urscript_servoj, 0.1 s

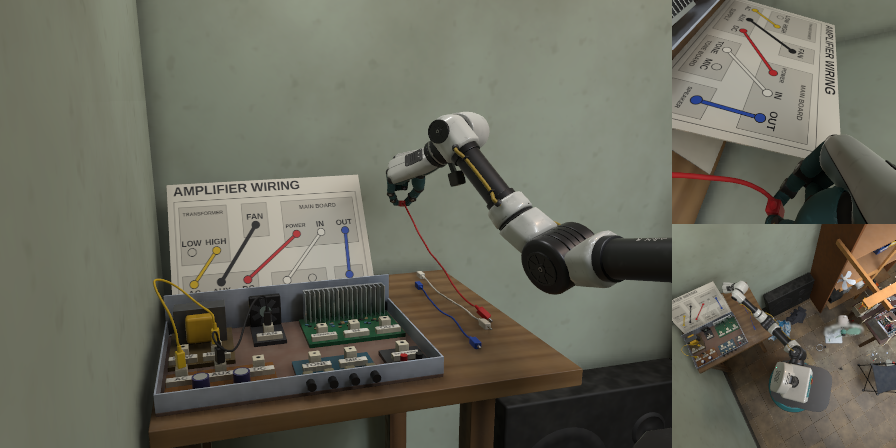R joints 76 36 68 26 -80 -54, 678 -567 214, 33 -53 -78, 89 44 7, 1, tips 15 35 124, 16 58 126, 6 45 63, -10 42 56, -22 41 51. Torso joints 188. Base. Camera 212 558 440, 48 -85 -22, -87 -49 -2
servoj([1.3265, 0.6211, 1.1885, 0.4538, -1.4047, -0.9506])
rq_move(252)
set_thumb([0.015, 0.035, 0.124])
set_index([0.016, 0.058, 0.126])
set_middle([0.006, 0.045, 0.063])
set_ring([-0.010, 0.042, 0.056])
set_little([-0.022, 0.041, 0.051])
set_torso([0.188])
set_base([0.000, 0.000, 0.0000])

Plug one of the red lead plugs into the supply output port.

servoj([1.4976, 0.6129, 1.1014, 0.4965, -1.5259, -0.9275])
rq_move(255)
set_thumb([0.018, 0.054, 0.118])
set_index([0.019, 0.038, 0.118])
set_ring([-0.010, 0.043, 0.056])
set_little([-0.022, 0.042, 0.051])
set_base([0.000, 0.000, 0.0003])
